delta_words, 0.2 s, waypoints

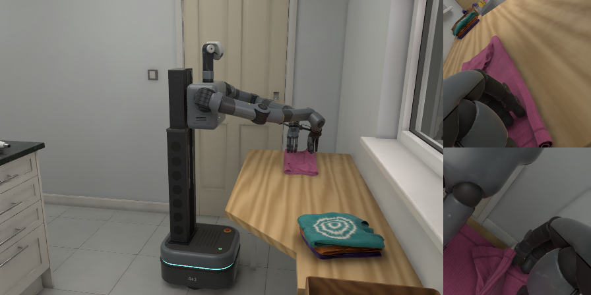R 530 594 2147, 0 100 -5, 17 5 98, 41, tips 17 18 124, 26 75 125, 6 75 125, -15 75 121. L 410 594 2172, -2 100 -9, 19 10 98, 39, tips 17 -19 124, 26 -75 125, 6 -74 125, -15 -75 121. Base. Camera 614, 0 26 97, 100 0 0

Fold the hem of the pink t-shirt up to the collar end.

R down 3 close 1t500500500i500500500m500501500r500500500 L down 4 tipaway 0 open 1t501501500i500500500m500501500r500501500 B500500500
